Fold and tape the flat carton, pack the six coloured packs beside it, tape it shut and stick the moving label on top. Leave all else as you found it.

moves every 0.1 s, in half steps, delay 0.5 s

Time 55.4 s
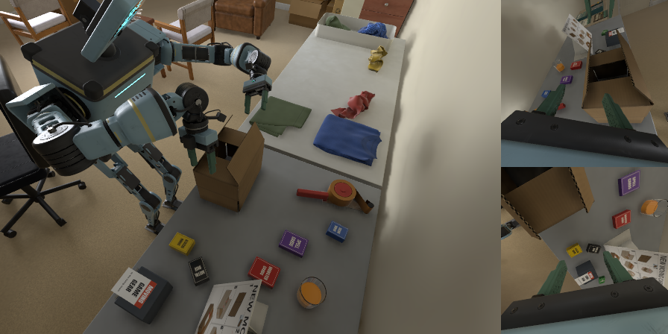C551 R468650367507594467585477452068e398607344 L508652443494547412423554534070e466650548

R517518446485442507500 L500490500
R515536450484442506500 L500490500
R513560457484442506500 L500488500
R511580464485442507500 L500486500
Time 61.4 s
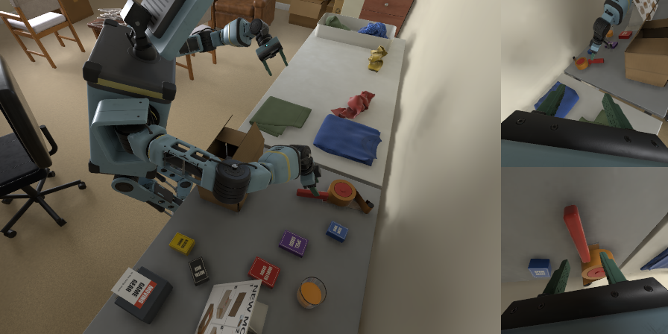C551 R574711394549587494513500599052e491638348 L534645508542547422417554487070e443647574

R504508499
hold
R500500500500500500460
R500500500500500500460
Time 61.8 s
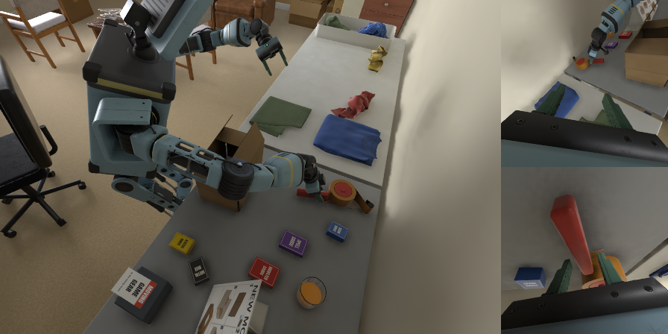C551 R581722393549587493513500599048e493645356 L534645508542547422417554487070e443646574

R500500500500500500461
hold
hold
hold
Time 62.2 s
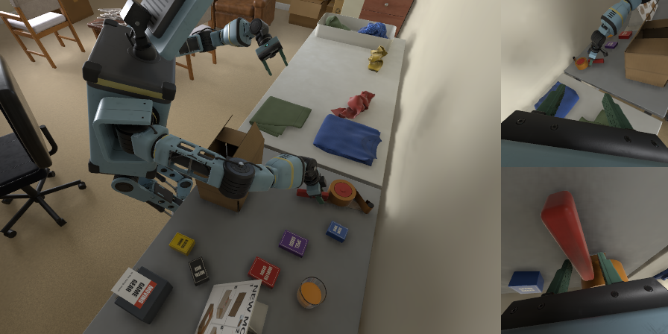C551 R582724393549587493513500599046e494647358 L534645508542547422417554487070e443646574

R502468499
R500438497503502500500e499462480 L500500497500500500508
R498420494513512497500 L500498487500500503500
R488424486521522497500 L499500477501500507520
R485430479533532498500 L501502465502498509500
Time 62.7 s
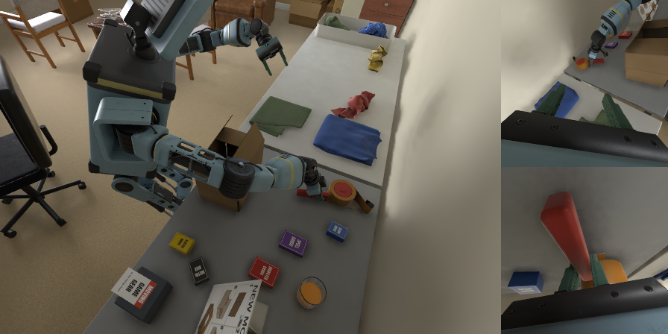C551 R582724393549587493513500599022e494648358 L534645508542547422417554487070e443647574

R484432472541540499500 L502500456502498511511
R481434469544542499500 L502500453503498513500
R481432469546544498500 L502500453503498513507
R482434470546544498500 L500502455502498511500
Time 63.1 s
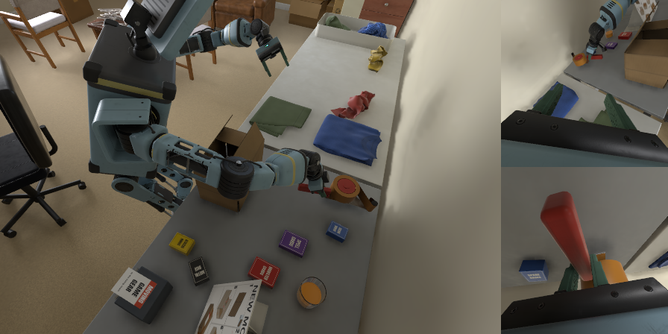C551 R581712392548587495519495598022e493642354 L534645506542547422416553487084e443646574

R482432470544542499500e464482449 L500502455502500511500
R482432470544542499500e460484450 L500500455502500511500
R482434470544542499500e461488455 L502500453503498513500
R482432468544542499500e456490456 L502500453502498511500
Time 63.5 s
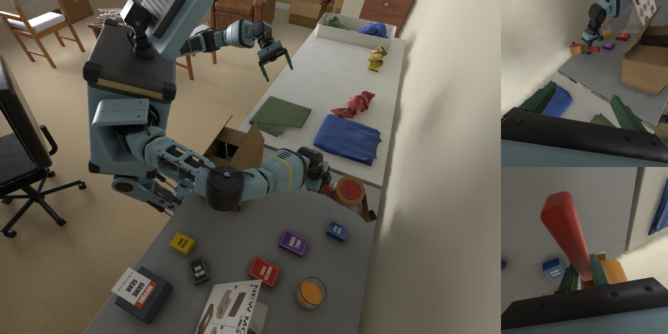C551 R577698385548588507547468582022e487637342 L535645497538552424412546487108e448644570

R482432468543542497500e456490459 L500502455502498511500
R482432468543542497500 L500500455502498511500
R482434468543542500500 L500500455503498513500
R484432466543542500500 L502500453502500514500e524482466
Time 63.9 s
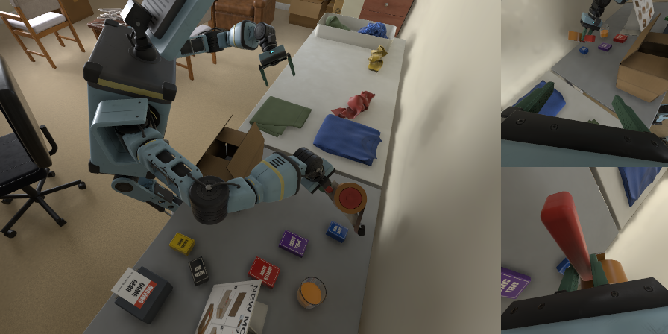C551 R573684379551584519570446547022e479634330 L535646487534557425408537487109e454642565

R484432466543542497500 L502500453500500513500e524480466
R482430468543544497500 L502500453502498511500
R481432466543544500500 L499500453502498511500
R483430465544542499500 L500500455503498513500
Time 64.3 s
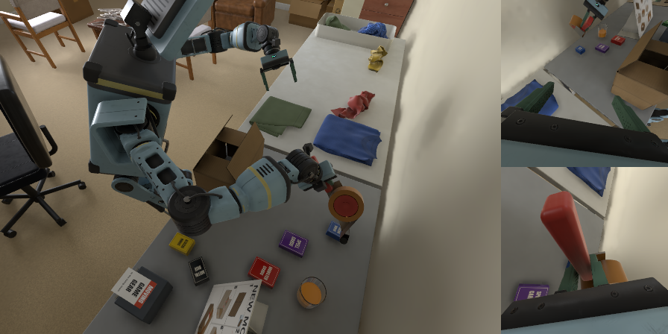C551 R569670372558576528579439503022e470632321 L536646477530561426405529486109e459639558

R484434463543542500500 L502502456503498513500
R484432463543542500500 L502498453502498511500
R481432463541542499500 L500500455502498511500
R481434463541542499500 L500500455502498511500
